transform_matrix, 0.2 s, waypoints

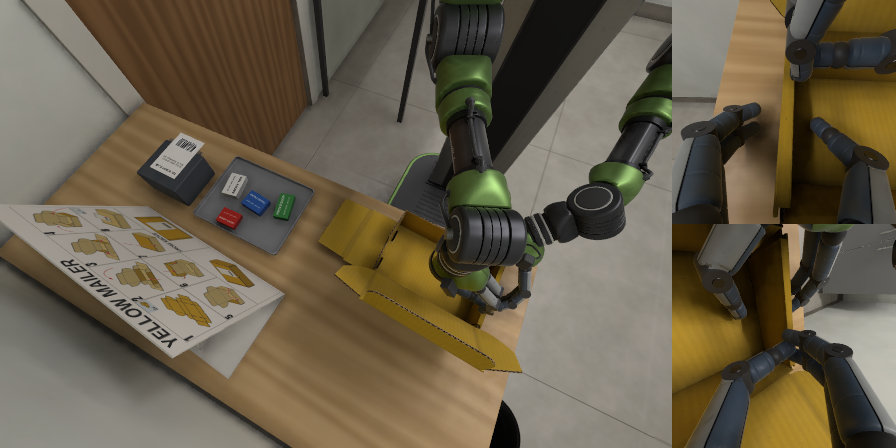R 565 86 76, 2 61 -79, 2 79 61, 0, tips 0 4 142, 12 6 146, -12 9 146. L 525 106 25, 72 -1 -69, -3 -100 -2, 54, tips 0 38 145, 12 -33 147, -12 -33 146. Base. Camera 772 -70 670, -34 -24 -91, -49 87 -5
right matrix: -1.000 0.019 0.023 0.565 0.029 0.793 0.609 0.086 -0.006 0.609 -0.793 0.076; gripper: 0.000; thumb: 0.000 0.004 0.142; index: 0.012 0.006 0.146; middle: -0.012 0.009 0.146
left matrix: 0.692 -0.035 0.721 0.525 -0.038 -0.999 -0.012 0.106 0.721 -0.019 -0.692 0.025; gripper: 0.054; thumb: 0.000 0.038 0.145; index: 0.012 -0.033 0.147; middle: -0.012 -0.033 0.146
base: 0.000 0.000 0.000

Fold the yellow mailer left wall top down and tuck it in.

right matrix: -0.999 0.026 0.021 0.563 0.034 0.808 0.588 0.086 -0.002 0.588 -0.809 0.058; thumb: 0.000 0.001 0.143; index: 0.012 -0.002 0.145; middle: -0.012 0.004 0.145
left matrix: 0.693 -0.035 0.720 0.527 -0.038 -0.999 -0.012 0.106 0.720 -0.019 -0.694 0.024; gripper: 0.055; index: 0.012 -0.034 0.146
